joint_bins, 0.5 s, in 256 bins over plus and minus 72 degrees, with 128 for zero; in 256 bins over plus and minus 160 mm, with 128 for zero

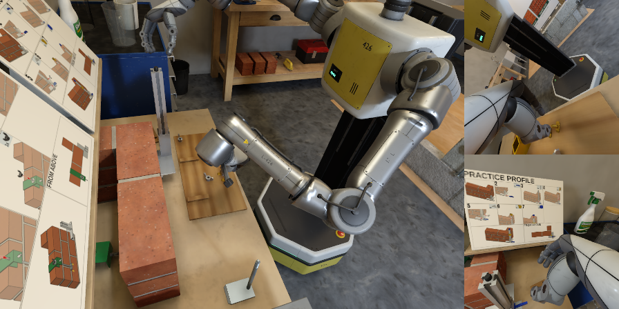R joints 92 66 -78 116 64 -73 119, 708 -171 383, 18 40 -90, 83 -55 -7, 48, tips 13 19 134, 25 83 136, 6 83 135, -11 83 131. L joints 45 35 -39 100 99 -100 -105, 540 95 80, 10 -32 -94, 95 31 0, 10, tips 15 -32 134, 17 -70 136, 7 -47 81, -11 -44 72. Torso joints 666. Base. Camera 774 637 732, -28 -66 -70, -95 31 9

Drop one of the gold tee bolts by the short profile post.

128 128 128 128 128 128 128 117 128 128 128 128 128 128 128 128 128 128 128 128 128 128 128 127 128 128 128 26 128 128 128 128 128 128 128 128 128 128 128 128 128 128 128 128
